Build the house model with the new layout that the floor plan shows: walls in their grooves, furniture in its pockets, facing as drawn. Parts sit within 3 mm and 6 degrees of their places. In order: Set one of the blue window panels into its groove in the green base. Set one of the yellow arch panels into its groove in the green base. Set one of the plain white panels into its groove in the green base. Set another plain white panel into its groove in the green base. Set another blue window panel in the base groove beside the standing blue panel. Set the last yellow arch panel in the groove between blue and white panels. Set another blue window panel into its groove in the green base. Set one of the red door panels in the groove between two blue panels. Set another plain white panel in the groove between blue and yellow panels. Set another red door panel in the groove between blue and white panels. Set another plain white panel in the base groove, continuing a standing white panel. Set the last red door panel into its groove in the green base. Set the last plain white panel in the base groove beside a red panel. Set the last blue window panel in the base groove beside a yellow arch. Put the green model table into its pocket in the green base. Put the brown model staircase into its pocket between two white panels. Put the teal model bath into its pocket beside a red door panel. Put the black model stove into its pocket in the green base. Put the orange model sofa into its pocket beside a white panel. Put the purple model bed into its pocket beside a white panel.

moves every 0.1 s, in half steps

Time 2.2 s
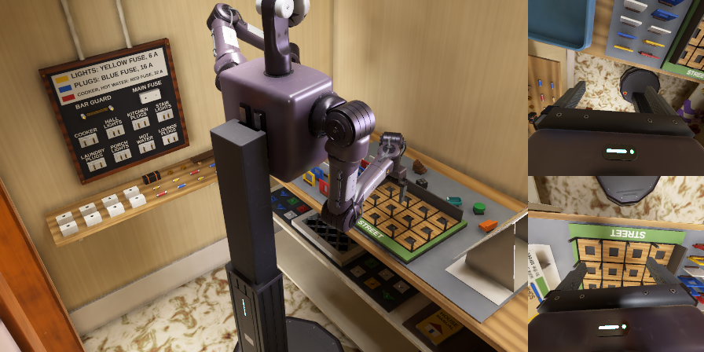C535 R588750569500600500433500574110e535710498 L511718661500600500567500426110e452604643

R501498497 L500498496
B500500502
B500501509
R498500497 B500502518
L497498499 B500504527
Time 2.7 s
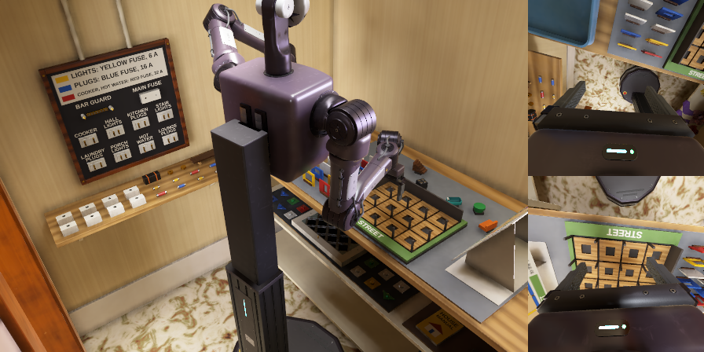C535 R586750573500600500430500571110e536710499 L505718662500600500570500429110e448604642

B499505535
B499505542
B499506549
B499507556
B499508562
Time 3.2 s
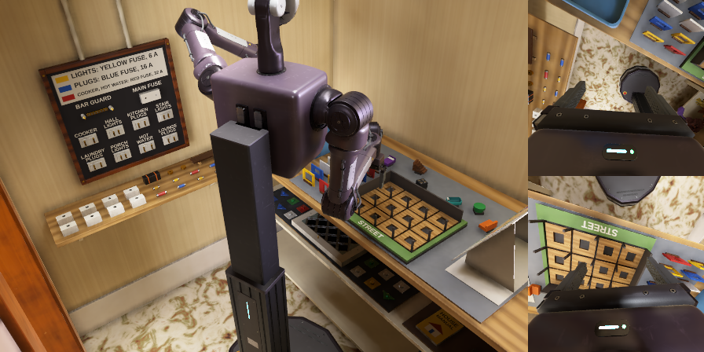C535 R572750593500600500418500557110e536710510 L476718665500600500582500443110e425604636

B499508567
B499509571
B499509575
R501498497 B499510578
B499510579
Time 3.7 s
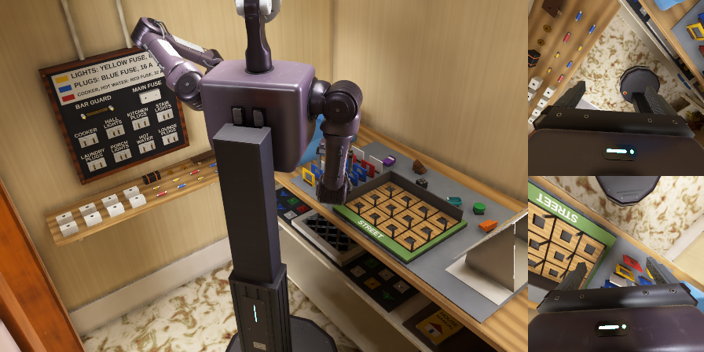C535 R544750617500600500405500531110e534710527 L431718659500600500595500469110e392604617

B498510579
B498510580
B499510579
B499509576
B499509572
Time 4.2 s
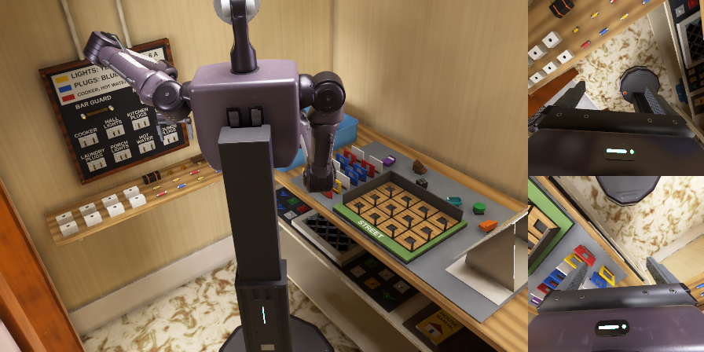C535 R508750632500600500400500501110e526710544 L388718639501600500600499499110e363604586

B499509568
B499508564
B499507558
B499506552
B499505545
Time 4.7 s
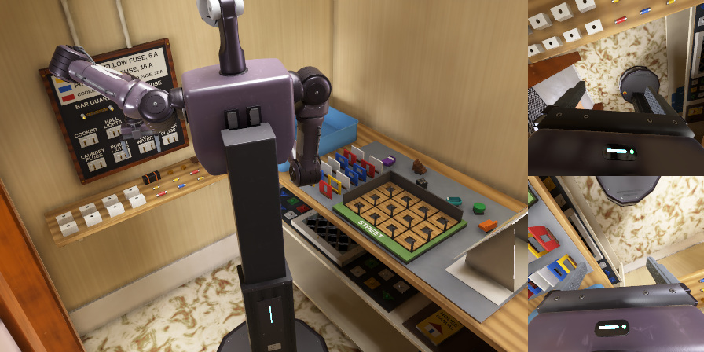C535 R479750637500600500402500478110e516710555 L360718615501600500598499521110e348604557

B499505537
B500504529
B500502520
B500501512
hold
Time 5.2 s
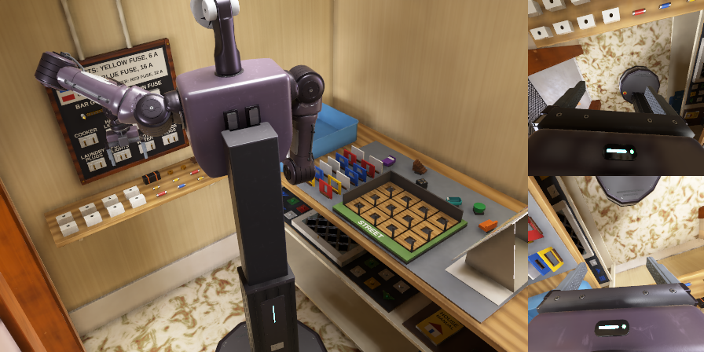C535 R468750637500600500405500470110e511710559 L352718605500600500595500530110e344604544

hold
hold
hold
hold
R502498499
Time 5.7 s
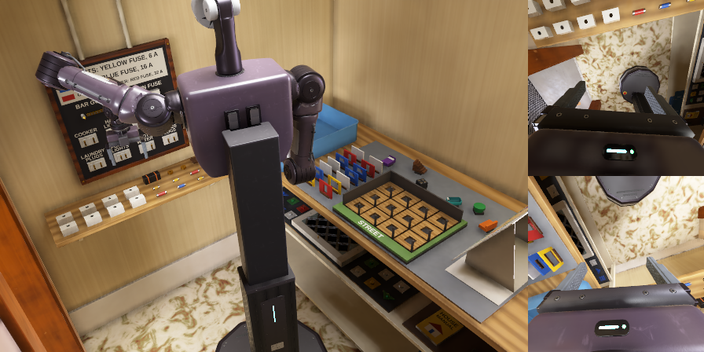C535 R469750637500600500404500470110e511710559 L352718606500600500596500530110e344604544

R504498507501502502500
R510496525505506504500
R516492544507512508500
R525486567510518510500
R534480587514522513500
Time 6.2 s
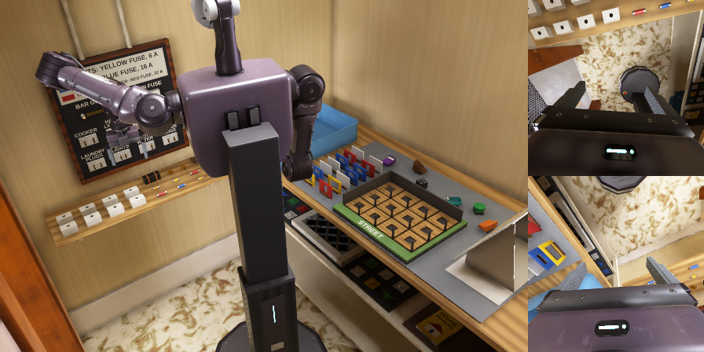C535 R472748649494600507402496481110e509709562 L352718606500600500596500530110e344604544

R546472607520528514500e499496547
R563462625525534516500e502494552
R585452638531540517500
R607442646533546518500
R633430647537550516500e492482570
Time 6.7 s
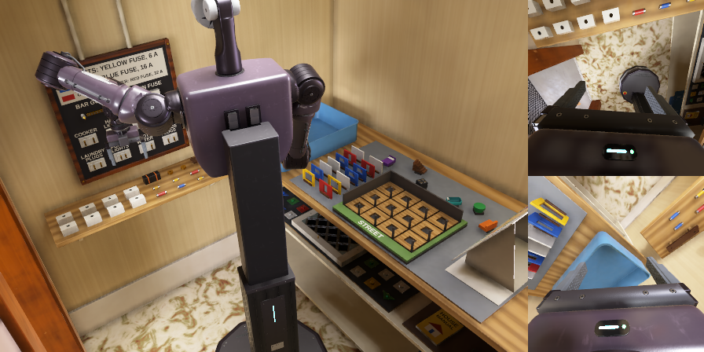C535 R495735687486592536403480515110e508707577 L352718606500600500596500530110e344604544

R662422640540556514500e491476572
R686422619540562509500e494472573
R708428592536568507500e495466575
R719442556531574505500e493460576
R721462515522576506500e494454573
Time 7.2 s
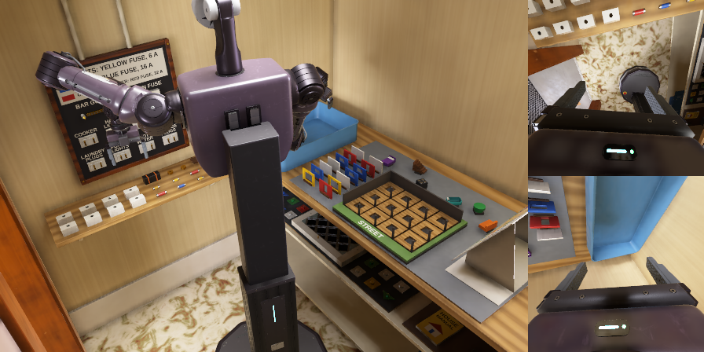C535 R548717712512575565430460560110e505698597 L352718606500600500596500530110e344604544

R708488477510578506500e496446574
R681512446501578509500e498440573
R647534422492578514500e502436571
R610548411487576521500e510430568
R576552412484574528500e519424565
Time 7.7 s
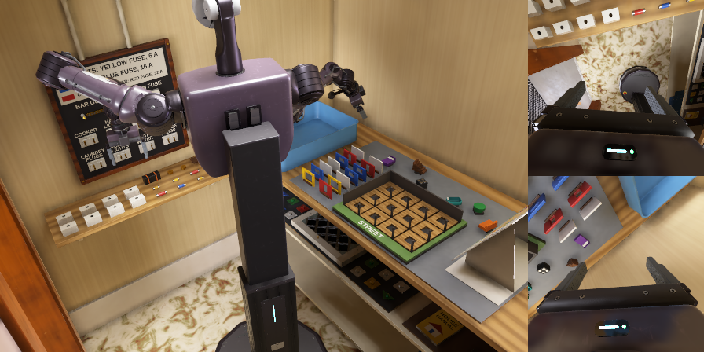C535 R590725696540582540494458591110e505682616 L352717606500600500596500530110e344604544

R546548420485572530500e526420561
R520540435488568530500e532418555
R498530453490564531500e539416547
R478518469492558530500e544418539
R463506484494550529500e544422532
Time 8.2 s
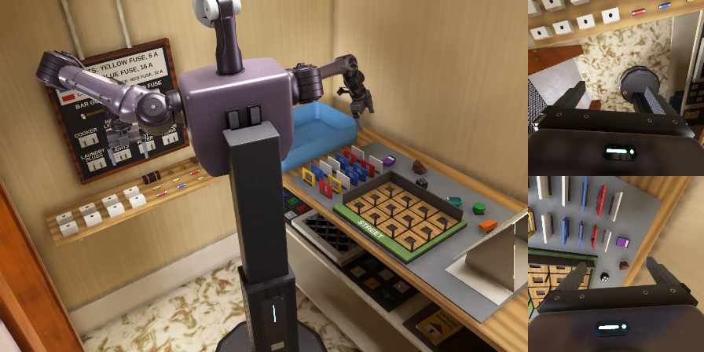C535 R590734683528595509557475578110e513660629 L353717606500600500596500530110e344604544

R453496499495542528500e544428523
R448484509496536525500e545436518
R446476515497528523500e539440512
R450472517498522520500e535448505
R454468517498516517500e531458501
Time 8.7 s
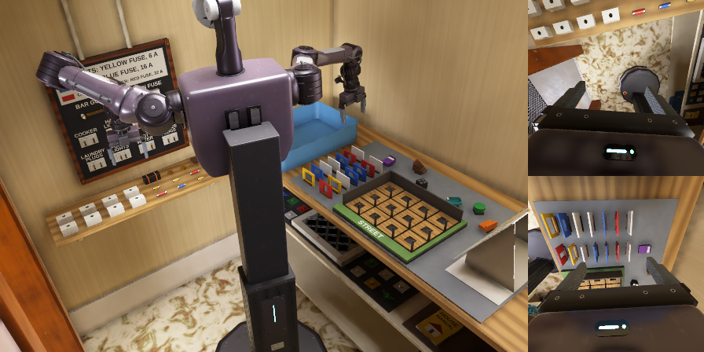C535 R576729687508600500581493559110e522643634 L352717606500600500596500530110e344604544

R461468516499512514500e531466501
R469472514500510512500e528474500
R478478510501506509500e522482499
R487486505e513490499 Le502502508
R495492499501502502500
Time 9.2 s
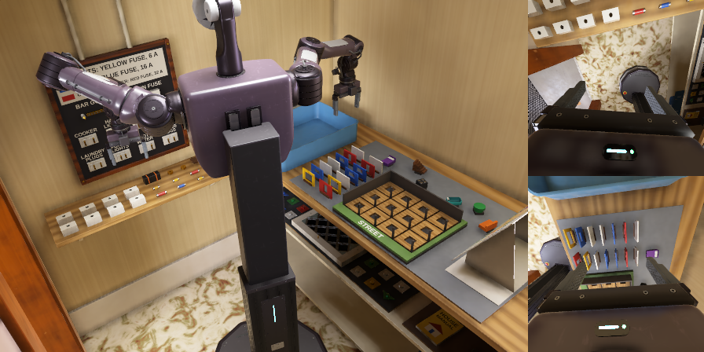C535 R570723691500600500584500554110e527636634 L353717606500600500596500530110e344605544

hold
R500500496500500500500
hold
hold
R500502496 L501502497
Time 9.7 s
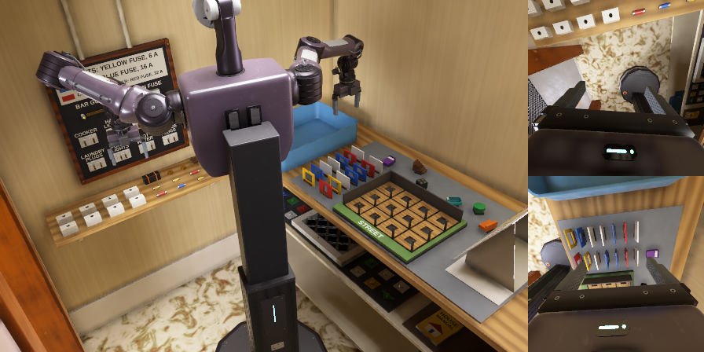C535 R570724691500600500585500553110e527635634 L353718606500600500596500530110e344604544

R499512494e504516500 L501512497e502512508
R499522494e504530500 L501522497e502526508
R498532497e504538500 L498532497e502534508
R499540498e506542499 L499540498e502540511
R500550496e509548499 L501550497e501546513
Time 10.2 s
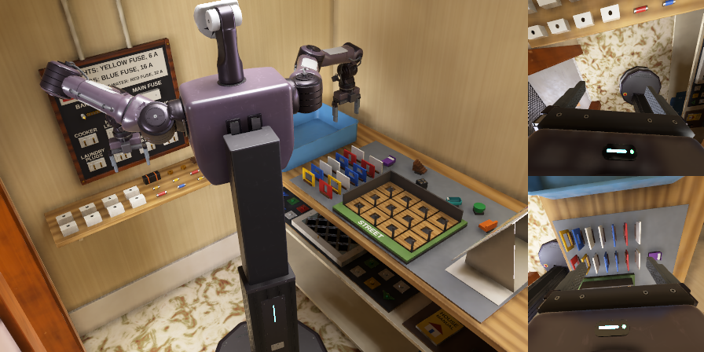C535 R570733691500600500585500553110e527643634 L353727606500600500596500530110e344612544

R500544496e508546498 L501546497e502542511
R500536496e506542499 L500538496e502538508
R500532496e504538500 L500532496e503536505
R498534497e504540500 L500536496e501540506
R498538497e506544499 L501538497e502542508
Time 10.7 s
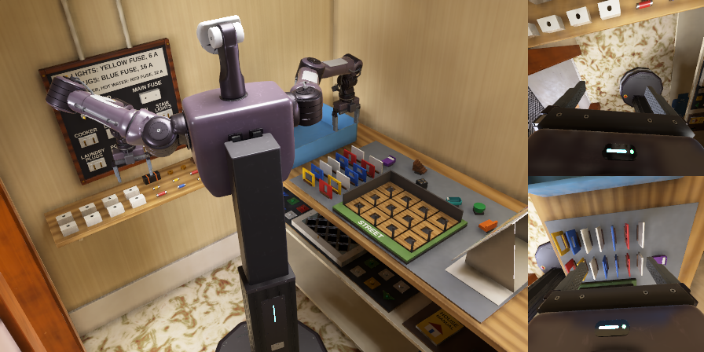C535 R570744691500600500585500553110e527654634 L353738605500600500596500530110e344623545

R500540496e506546499 L499540498e503542510
R500540496e506544499 L499540498e502542508
R500536496e504542500 L501538497e502540508
R500536496e504542500 L501538497e502540508
R498538497e506542499 L501538497e502542508
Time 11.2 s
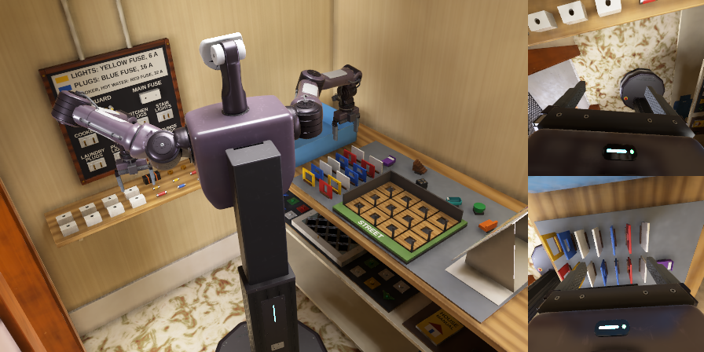C535 R570756691500600500585500553110e527666634 L353750606500600500596500530110e344634545

R498540497e506544499 L499540498e502542508
R500538496e504544500 L499538498e501542506
R500538496e504544500 L501540497e501542506
R498538497e506544499 L501540497e501542506
R498536497e506542499 L500538496e501540506
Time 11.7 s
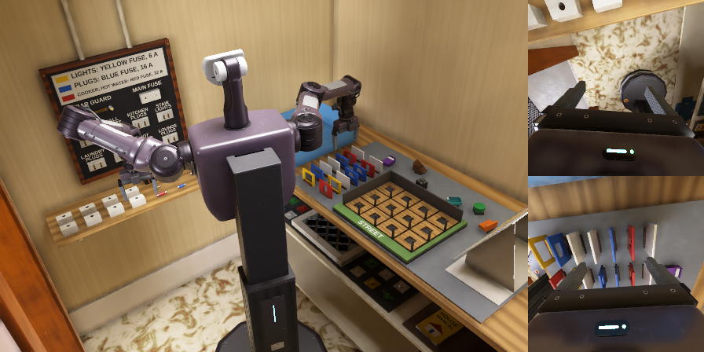C535 R570767691500600500585500553110e527677634 L353761606500600500596500530110e344646545

R500532496e506538499 L498534497e503536505
R500526496e504534500 L500526496e504534502
R499516498e504524500 L501514497e504524502
hold
R500498496 L499500498
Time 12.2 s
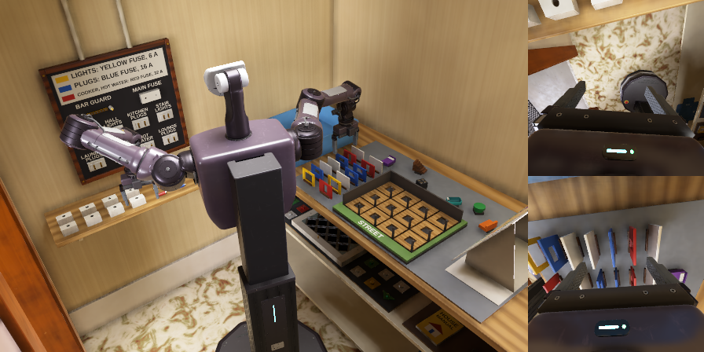C535 R570772691500600500585500553110e527684634 L353766606500600500596500530110e344653544

hold
hold
hold
R495504499500500500460
R489510502500498500460
R485522506500496500460e509508499
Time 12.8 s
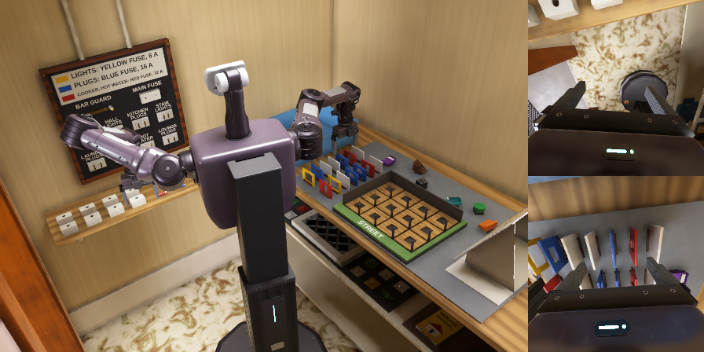C535 R569773691500600500584500554110e527685634 L353766606500600500596500530110e344653544

R483530507e512512497
R489524504502498499460
R495516499502498499460
R498508497500500500462
hold
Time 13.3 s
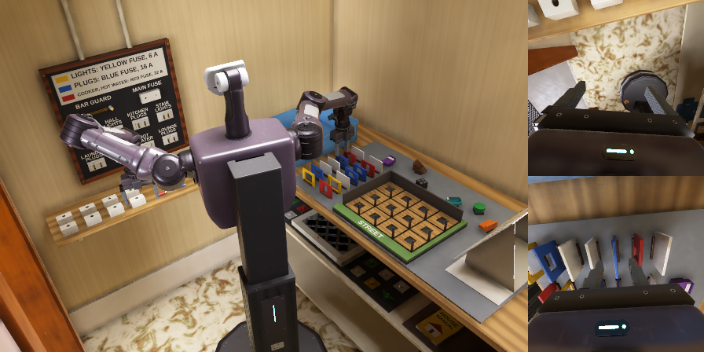C535 R566779693500600500583500555039e528687634 L352766606500600500596500530110e344653544

hold
hold
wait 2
R499496494
R498496492
hold
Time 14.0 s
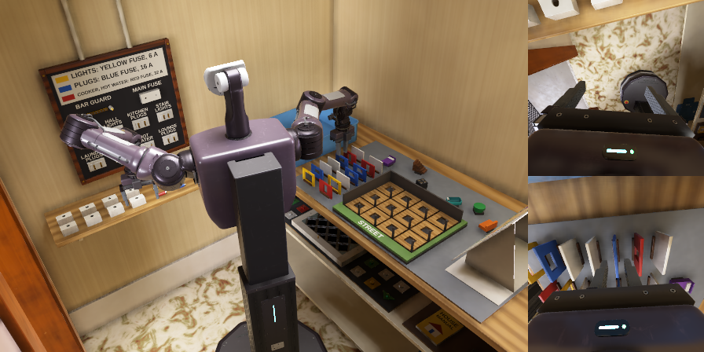C535 R566779692500600500583500555029e527687634 L353766606500600500596500530110e344653544

R500498496
hold
hold
R500506496
R500518496
R497538495
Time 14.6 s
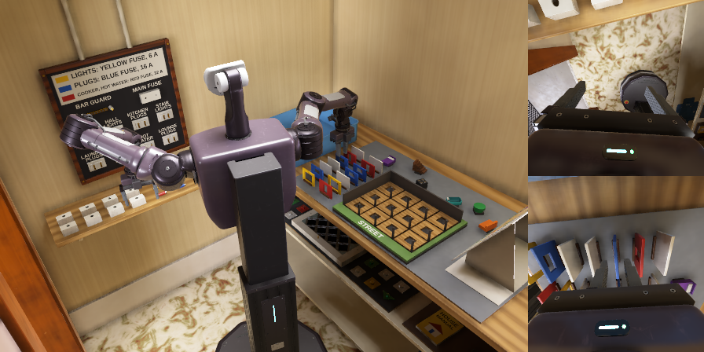C535 R567781692500600500583500555029e527688633 L352766606500600500596500530110e344653544

R498552497
R500544496
R500526496
R498510497
hold
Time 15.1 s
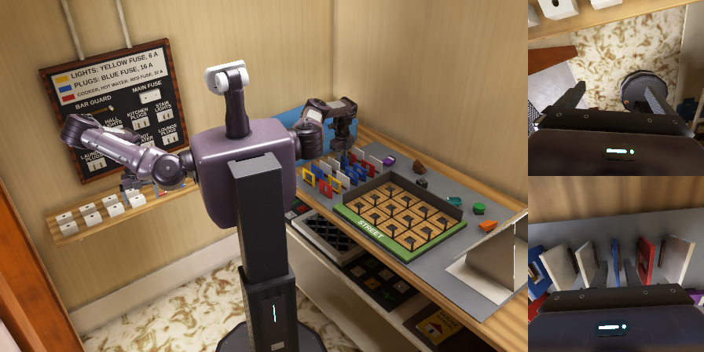C535 R566791692500600500583500555029e531694632 L353766606500600500596500530110e344653544

hold
hold
R498498497500502500471
hold
R500498496
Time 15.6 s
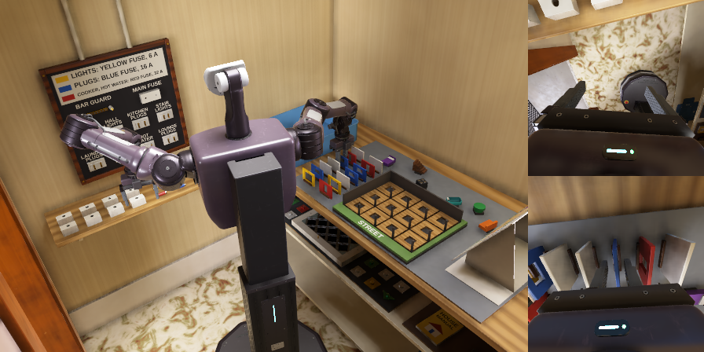C535 R566791692500600500584500554023e531694632 L353766606500600500596500530110e344653544

hold
hold
hold
hold
R498490497
R499480494
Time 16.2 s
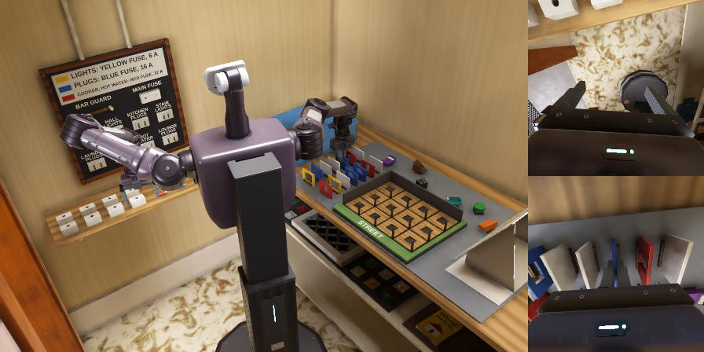C535 R566790692500600500584500554005e531694632 L353766606500600500596500530110e344653544

R500460484
R501438474
R505422453e445442509
R510418434e444426503
R512428421e457428497
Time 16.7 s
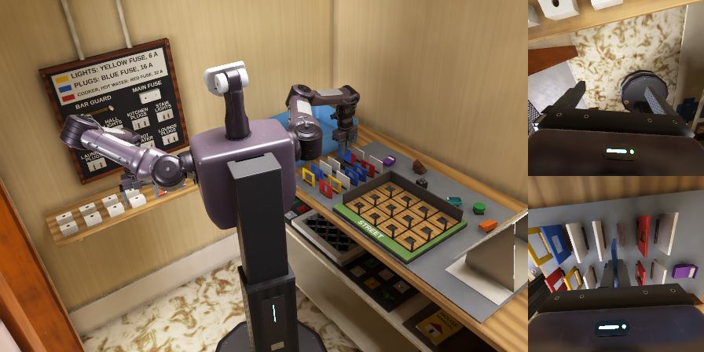C535 R568772681500600501584500554005e517680634 L352766606500600500596500530110e344653544

R513446414e465434492
R516470412e473456493
R516490412e475490496
R515496415e480498498
R515500415e495482496
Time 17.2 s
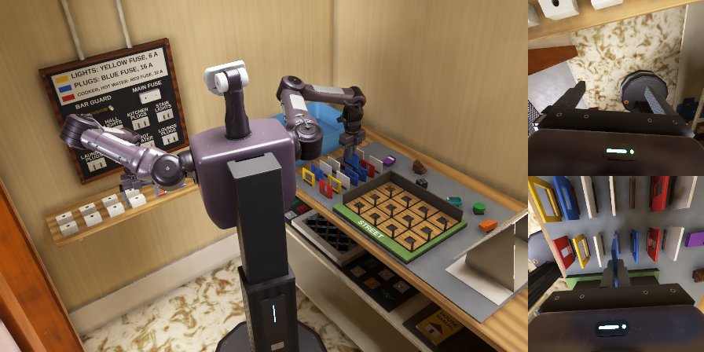C535 R572766657500600500584500555005e509670633 L352766606500600500596500530110e344653544

R515500415e498482497
R514498413e497498499
R514498413e500502500
R515500415
R514500416
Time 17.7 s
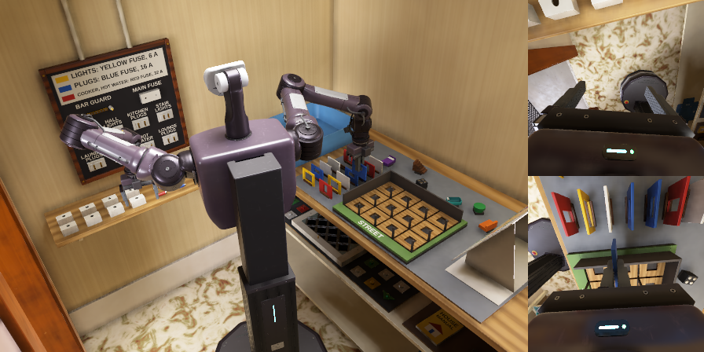C535 R576766634500600500584500555005e509668632 L352766606500600500596500530110e344653544

R515498415e521492500
R515498415e533480497
R515500415e534490499
R514500413
R515500415
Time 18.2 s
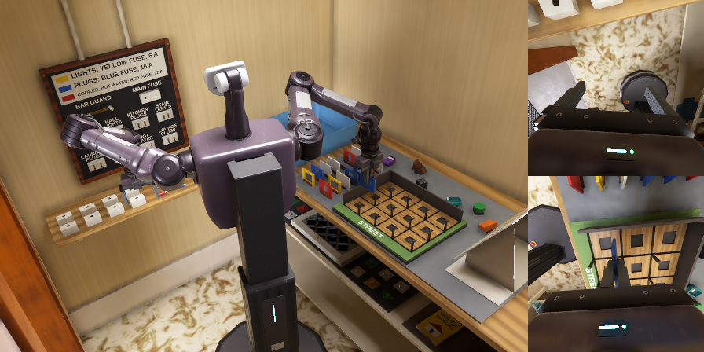C535 R581766610500600500584500555005e517666632 L352766606500600500596500530110e344653544

R515498415
R515498415e549496497
R515498415497500499500e552482491
R514498416495500499500e548494491
R514498416494500497500e543510494
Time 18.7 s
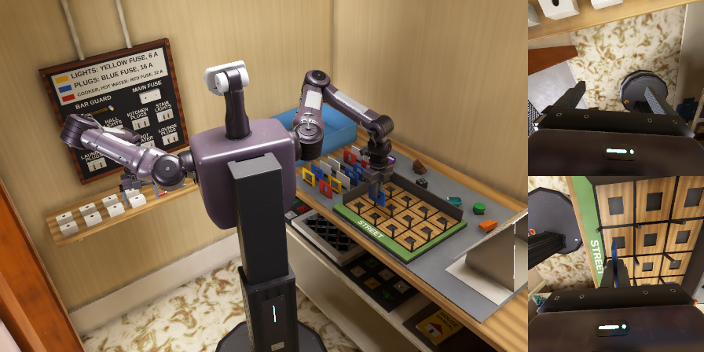C535 R585766587501600498584500555005e532666631 L353766605500600500596500530110e344653544

R514498416494500497500
R512498421495500496500
R512498428495500496500
R510500446494500497500
R505500465494500497500
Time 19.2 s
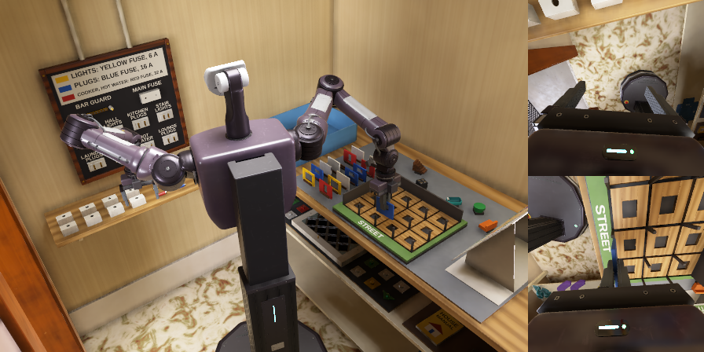C535 R588766569505600492584500555005e544670628 L353766605500600500596500530110e344653545

R502504483
R500508493499500498500
R501512497
R499512498
R501508497
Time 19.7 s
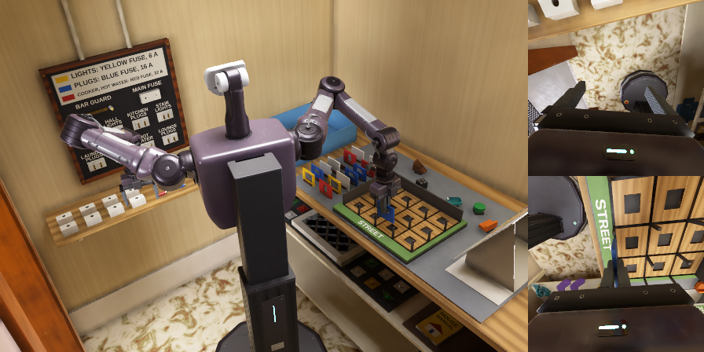C535 R588768567506599491584500555005e545672628 L353766606500600500596500530110e344653545

R502504499
R500502500
hold
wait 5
R502500499
hold
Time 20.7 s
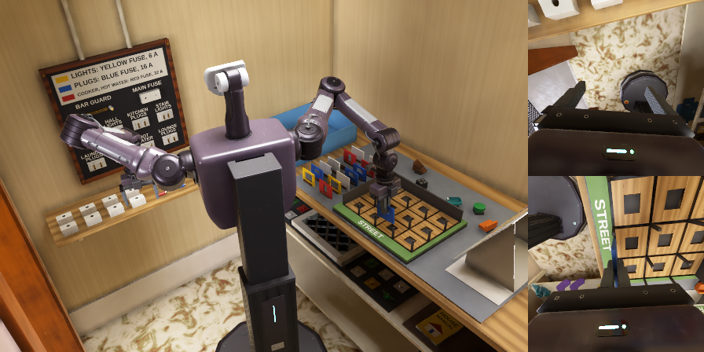C535 R588769568506599491584500555005e545672628 L352766606500600500596500530110e344653545

hold
hold
R497508499
R496518500
R497514502
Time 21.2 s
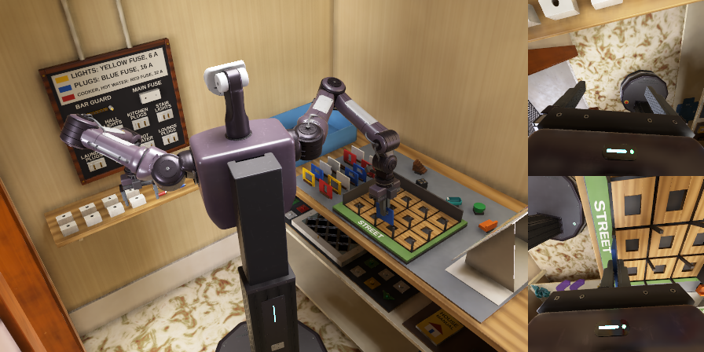C535 R588772568506599491584500555005e545673628 L352766606500600500596500530110e344653545

R498508501
R501524497507500505500
R503548494516500512500
R504562495515500510500
R503560498509500504500
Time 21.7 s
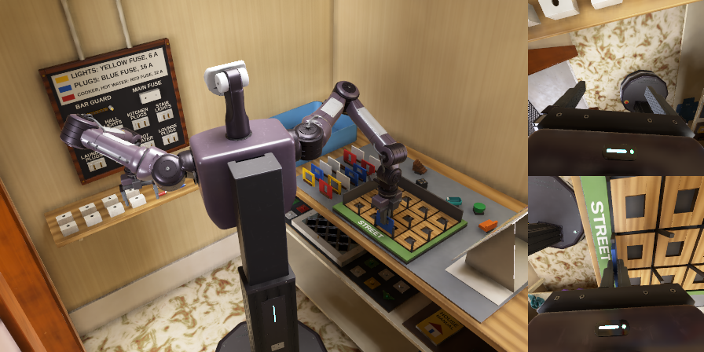C535 R588783568500600500584500555005e556675623 L353766605500600500596500530110e344653545

R502536499
R499512498
hold
R495504496
R493504495
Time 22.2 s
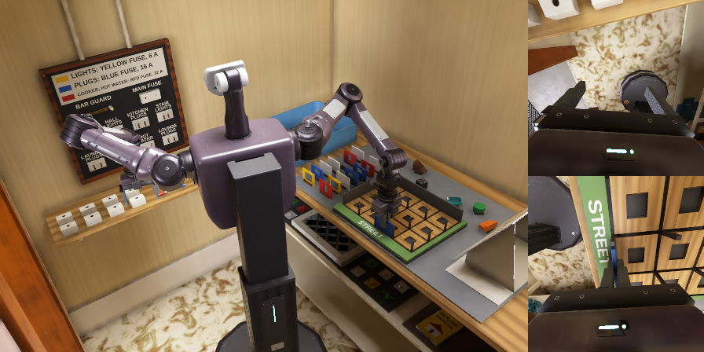C535 R588786567500600501584499555005e559677621 L352766606500600500596500530110e344653545

R492504493
hold
R497500495498500501500
R498506497
R502512499
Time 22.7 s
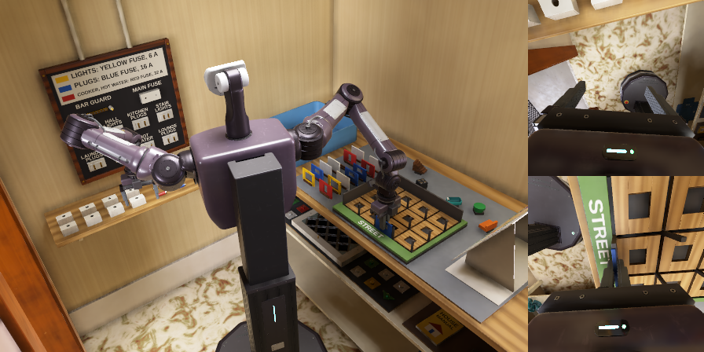C535 R588787567500600500584500555005e559677621 L353766606500600500596500530110e344653545

R503508501
hold
hold
R502502499500500500524
hold
hold
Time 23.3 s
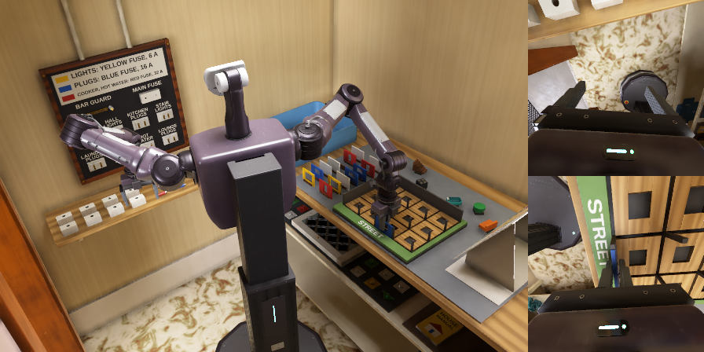C535 R588788568500600500583501555017e560678621 L352766606500600500596500530110e344653545

hold
R501498497
hold
R497494499
R498488504
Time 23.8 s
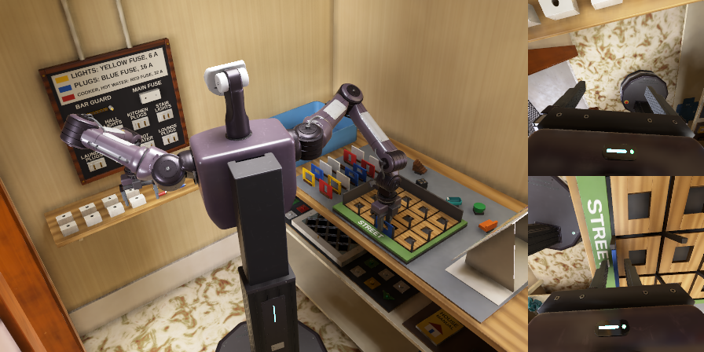C535 R588787568500600500583500555029e559677621 L353766606500600500596500530110e344653545

R493472516
R483450535
R474440552
R468446565
R465464571
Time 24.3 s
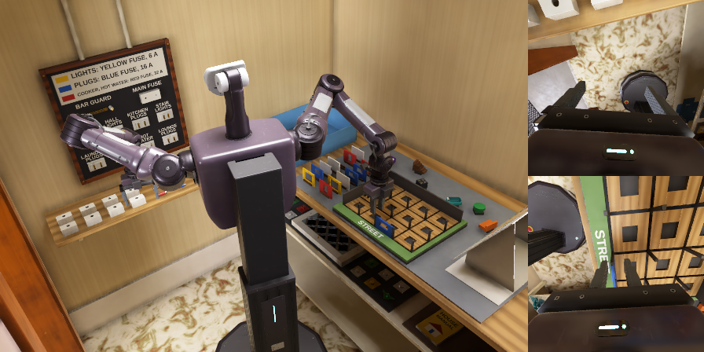C535 R582775581500600500583500555029e543670628 L352766606500600500596500530110e344653545

R464484574
R465496576
R465498576
R467498575
R465500576
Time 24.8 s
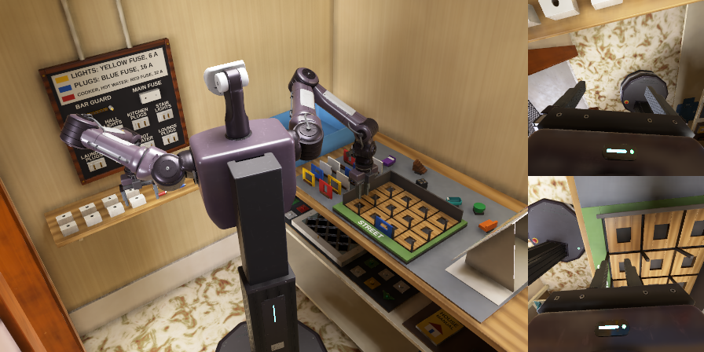C535 R572773603500600499584500555029e521663631 L352766606500600500596500530110e344653545

R465500576
R465500576e441478490
R465500576
R467500575
R467510575
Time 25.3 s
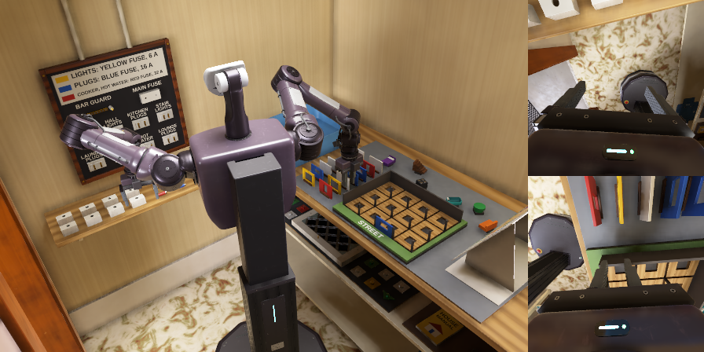C535 R562774624500600500584500555029e505659629 L352766606500600500596500530110e344653544

R466524577
R467538575
R468552572
R471556561e501532509
R480550546
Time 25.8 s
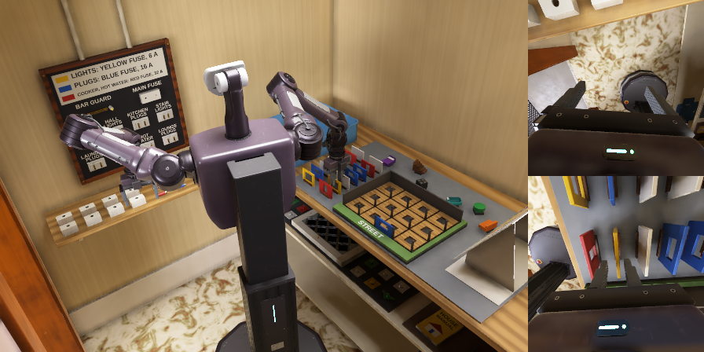C535 R553787644500600499583501555029e501665630 L352766606500600500596500530110e344653544

R488536528
R494520510
R498508501
R502502499
hold
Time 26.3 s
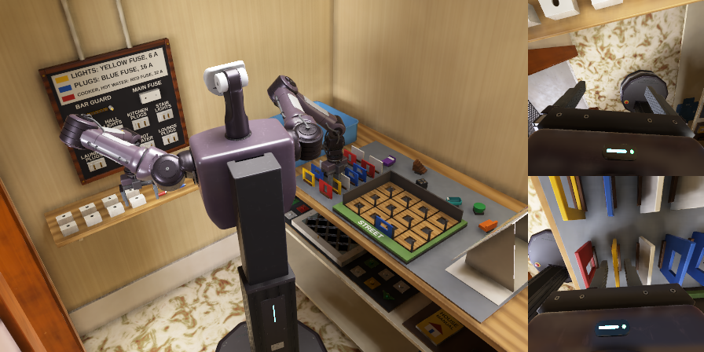C535 R552791647500600500584500555029e501669631 L352766606500600500596500530110e344653544

hold
hold
hold
hold
hold
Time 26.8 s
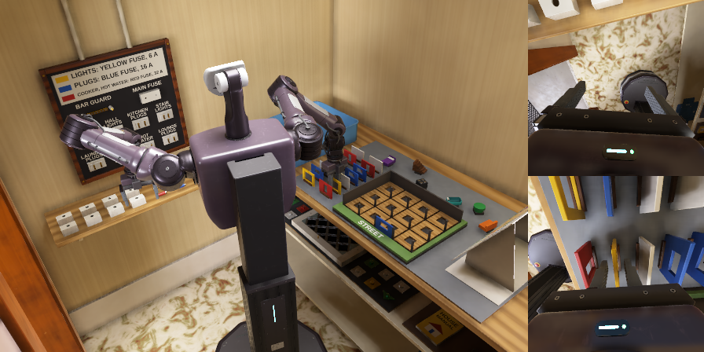C535 R552791647500600500583500555029e501669631 L352766606500600500596500530110e344653544

hold
R502498499502500499471
hold
R501498497500500500500
R501500497
hold
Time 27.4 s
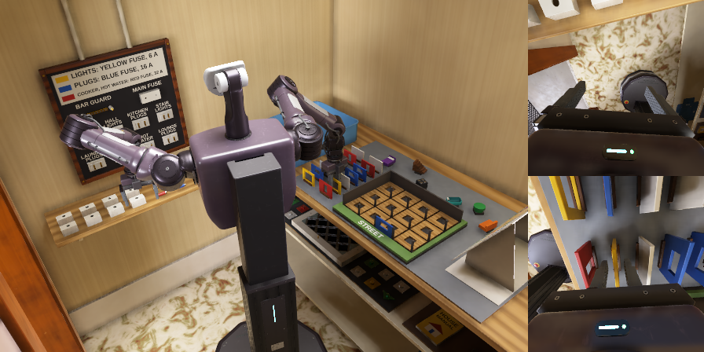C535 R552791647500600500583500555023e501669631 L352766606500600500596500530110e344653544

hold
hold
hold
hold
R501492497
R501482497
